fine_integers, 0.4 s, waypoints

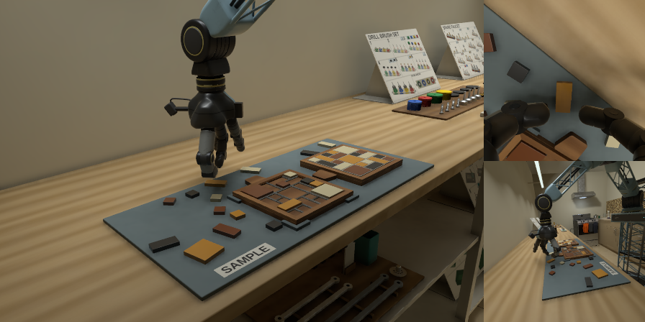R 877 56 45, 0 0 -100, 34 -94 0, 32, tips 0 -29 158, 30 125 157, 0 27 160, -30 125 157. Camera 378 738 376, 50 -79 -35, -85 -52 -3
87736,5569,4515,30940,5369,67,3220,0,-2880,15778,3034,12468,15680,0,2670,16030,-3034,12480,15685

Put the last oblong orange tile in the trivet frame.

87684,5648,2257,30880,5221,18,2864,0,-2684,15771,3034,12471,15777,0,2471,16024,-3034,12512,15640
